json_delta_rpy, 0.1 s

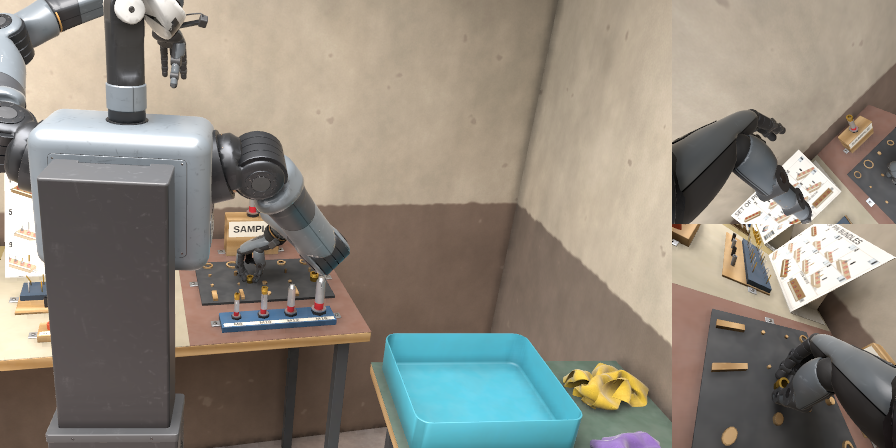R 577 -224 19, 0 0 -100, 47 88 0, 13, tips 16 33 124, 25 62 125, 6 62 125, -13 40 66. L 609 -21 547, 0 0 -100, -100 0 0, 96, tips 17 13 122, 29 -106 123, 6 -107 125, -18 -107 121. Camera -1084 -203 875, 92 -13 -38, -11 -99 9

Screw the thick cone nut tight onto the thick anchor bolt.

{"right": {"grip": 0.00, "thumb": {"thumb_x": 0.9, "thumb_y": 4.2, "thumb_z": -2.0}, "middle": {"middle_x": 0.0, "middle_y": 1.6, "middle_z": -1.0}, "ring": {"ring_x": 0.1, "ring_y": 0.5, "ring_z": -1.0}}}
